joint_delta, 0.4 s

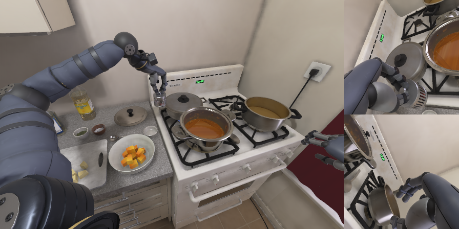R joints 54 68 -53 120 56 -25 -5, 576 -191 1135, 70 16 -69, 35 77 53, 34, tips 15 22 124, 24 72 126, 6 71 125, -10 40 66, -21 39 60. L joints 108 74 -87 103 88 -74 19, 533 371 1194, 0 -1 -100, -98 20 0, 6, tips 14 -40 124, 23 -59 125, 6 -63 125, -10 -43 56, -22 -42 51. Torso joints 748. Base. Head 32 38. Camera 124 46 1472, 67 42 -61, 53 -85 0

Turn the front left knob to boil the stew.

R400452445508375660403501t500500500i500500499m500500500r500500500l500500500 L500500500500500500500494t501482493i498508497m500510495r500500500l501500500 B500500500
